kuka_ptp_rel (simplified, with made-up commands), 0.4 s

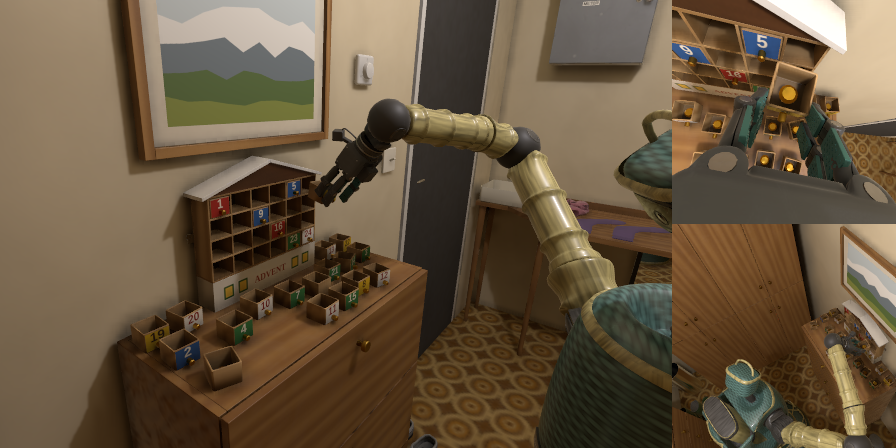R joints 151 48 63 112 -86 -90 80, 678 -263 231, 58 -26 -77, -42 -91 -1, 49. Torso joints 386. Camera 368 634 468, 30 -90 -32, -94 -33 3

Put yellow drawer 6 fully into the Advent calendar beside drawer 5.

PTP_REL {A1 -0.28, A2 0.27, A3 -0.39, A4 -1.95, A5 -0.48, A6 0.35, A7 -2.11}
GRIP(37.3)
SET_torso({t1 -0.8})
